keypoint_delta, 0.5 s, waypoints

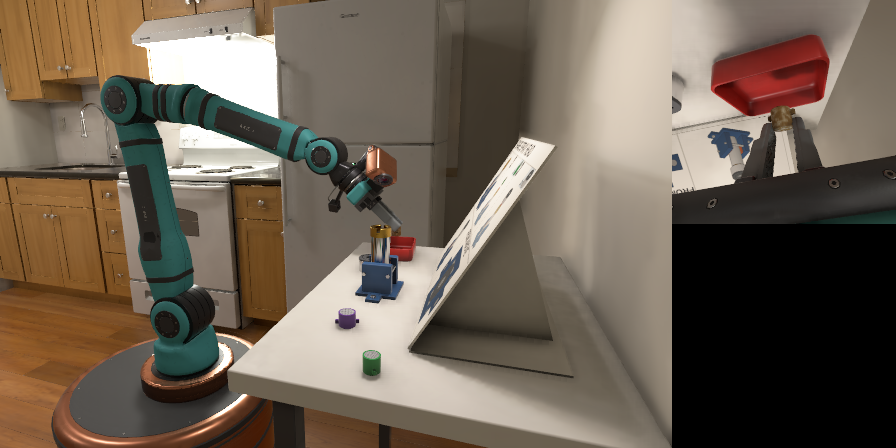R 132 211 925, 69 69 -21, 29 0 96, 20. Camera 285, 0 22 98, 100 2 0

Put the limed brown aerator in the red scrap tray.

R500523500505501518493501480
